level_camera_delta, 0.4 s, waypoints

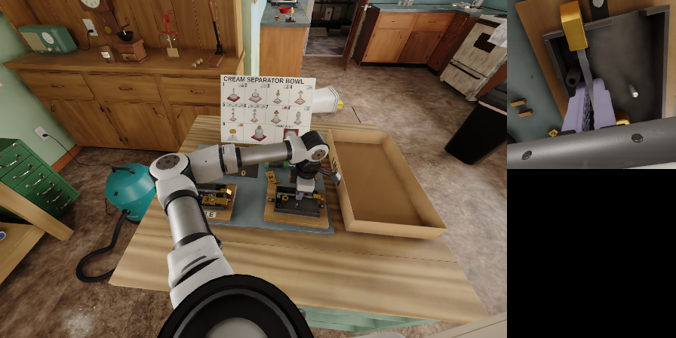R 161 560 402, 0 100 1, -14 1 -99, 7. Base. Camera 608, 0 73 69, 100 0 0

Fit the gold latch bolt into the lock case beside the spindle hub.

R500500500500500500515 B500500500
